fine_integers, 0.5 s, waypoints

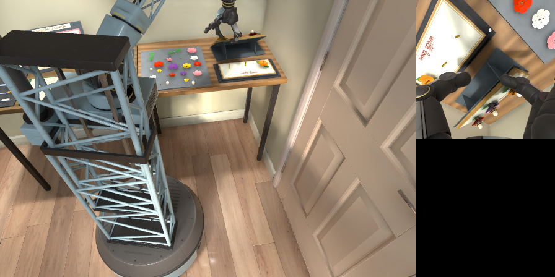R 761 -350 943, 2 0 -100, 59 81 1, 52, tips 0 -38 161, 30 124 157, 0 37 163, -30 124 157. Camera -615 -398 1691, 65 7 -75, 11 -99 0
76088,-34992,94258,9667,29714,157,5201,0,-3844,16123,3034,12444,15669,0,3687,16304,-3034,12442,15670

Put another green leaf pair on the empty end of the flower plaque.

79229,-17121,94373,12525,28544,522,5177,0,-3825,16058,3034,12452,15659,0,3682,16313,-3034,12450,15661
